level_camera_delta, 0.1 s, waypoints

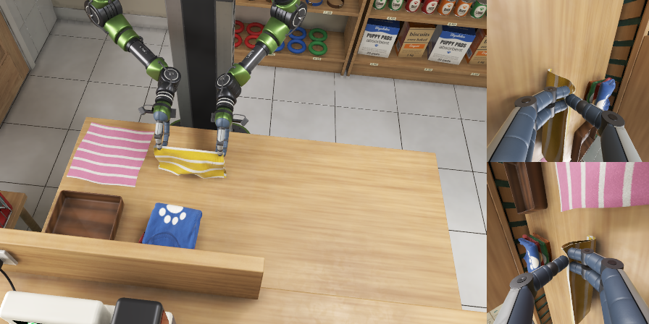R -243 1255 902, -8 69 -72, 8 72 69, 0, tips 0 -7 142, 12 8 144, -12 8 145. L -34 1257 881, -8 69 -72, -8 -72 -69, 0, tips 0 5 142, 12 -6 145, -12 -7 144. Base. Camera 1356, 3 83 56, 100 -4 0

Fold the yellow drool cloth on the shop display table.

R501508510500500500500t500514493i500489495m500488495 L502508509500500500500t500487493i500511495m500511495 B500500500
